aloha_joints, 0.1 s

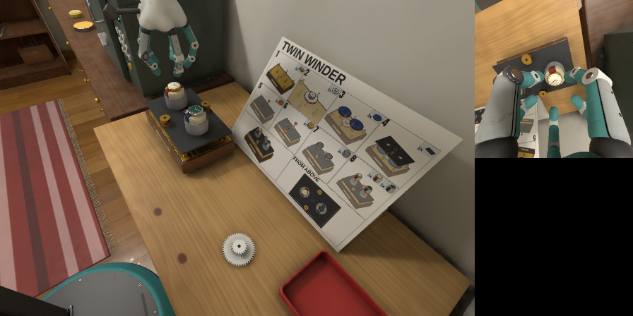R joints -36 43 97 0 40 10, 513 331 204, 0 0 -100, 90 44 0, 64, tips 0 -40 147, 38 -12 147, 23 32 147, -24 32 147, -38 -12 147. Torso joints 861. Camera 396 -240 505, 33 57 -76, 89 -45 5
[-0.630, 0.745, 1.698, -0.001, 0.696, 0.179, 0.40, 0.000, -0.040, 0.147, 0.038, -0.012, 0.147, 0.023, 0.032, 0.147, -0.024, 0.032, 0.147, -0.038, -0.012, 0.147, 0.861]

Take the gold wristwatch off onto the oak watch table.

[-0.630, 0.753, 1.695, -0.001, 0.692, 0.179, 0.40, 0.000, -0.040, 0.147, 0.038, -0.012, 0.147, 0.023, 0.032, 0.147, -0.023, 0.032, 0.147, -0.038, -0.012, 0.147, 0.861]
